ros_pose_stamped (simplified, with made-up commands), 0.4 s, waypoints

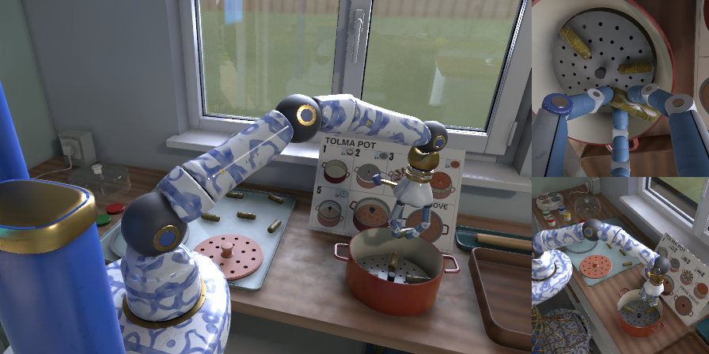R 451 -444 139, -6 9 -99, 74 -67 -11, 19, tips 0 -18 146, 16 9 146, -15 8 146. Base. Camera -427 -357 702, 85 27 -45, 30 -95 1
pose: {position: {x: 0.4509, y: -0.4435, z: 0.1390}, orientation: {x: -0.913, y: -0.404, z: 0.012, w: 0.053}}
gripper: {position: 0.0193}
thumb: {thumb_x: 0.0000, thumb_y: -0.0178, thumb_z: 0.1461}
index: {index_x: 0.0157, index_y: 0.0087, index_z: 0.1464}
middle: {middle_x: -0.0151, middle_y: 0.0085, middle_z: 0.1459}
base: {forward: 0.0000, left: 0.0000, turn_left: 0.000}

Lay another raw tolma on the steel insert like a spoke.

pose: {position: {x: 0.4413, y: -0.4700, z: 0.1363}, orientation: {x: -0.907, y: -0.417, z: 0.014, w: 0.049}}
gripper: {position: 0.0045}
thumb: {thumb_x: 0.0000, thumb_y: -0.0167, thumb_z: 0.1455}
index: {index_x: 0.0135, index_y: 0.0077, index_z: 0.1456}
middle: {middle_x: -0.0127, middle_y: 0.0074, middle_z: 0.1449}
